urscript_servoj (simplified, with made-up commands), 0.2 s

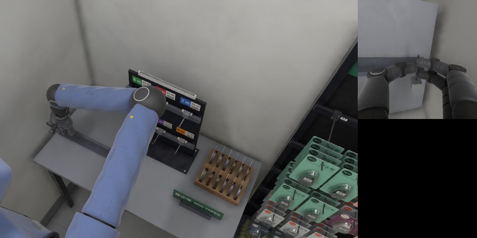R joints 101 -4 -112 100 -54 1 103, 614 309 104, 4 22 -97, -2 98 22, 0, tips 0 -11 159, 15 8 160, -15 8 160. Torso joints 631. Base. Camera 31 -492 1533, 53 20 -82, 45 -89 8
servoj([1.7607, -0.0724, -1.9632, 1.7369, -0.9373, 0.0228, 1.8016])
rq_move(255)
set_thumb([0.000, -0.011, 0.159])
set_index([0.015, 0.008, 0.160])
set_middle([-0.015, 0.008, 0.160])
set_torso([0.631])
set_base([0.000, 0.000, 0.0000])

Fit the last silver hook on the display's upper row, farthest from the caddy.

servoj([1.8137, -0.0121, -1.9439, 1.7788, -0.9523, 0.0737, 1.7926])
rq_move(254)
set_thumb([0.000, -0.005, 0.155])
set_index([0.015, 0.003, 0.157])
set_middle([-0.015, 0.003, 0.157])
set_torso([0.630])
set_base([0.000, 0.000, 0.0005])
